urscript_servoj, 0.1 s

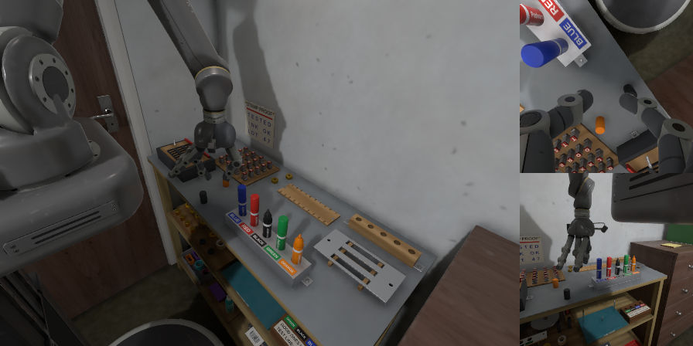R joints -51 40 -36 131 -112 -33 16, 419 126 152, -3 3 -100, -74 67 4, 32, tips 0 -29 176, 30 124 157, 0 27 178, -30 125 157. Torso joints 913. Base. Camera 80 -430 584, 57 61 -55, 74 -67 2
servoj([-0.8933, 0.7062, -0.6295, 2.2937, -1.9472, -0.5815, 0.2791])
rq_move(201)
set_thumb([0.000, -0.029, 0.176])
set_index([0.030, 0.124, 0.157])
set_middle([0.000, 0.027, 0.178])
set_ring([-0.030, 0.125, 0.157])
set_torso([0.913])
set_base([0.000, 0.000, 0.0000])

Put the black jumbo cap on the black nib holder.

servoj([-0.9042, 0.7744, -0.5352, 2.2553, -1.8680, -0.5256, 0.2722])
set_index([0.030, 0.124, 0.158])
set_base([0.000, 0.000, -0.0002])
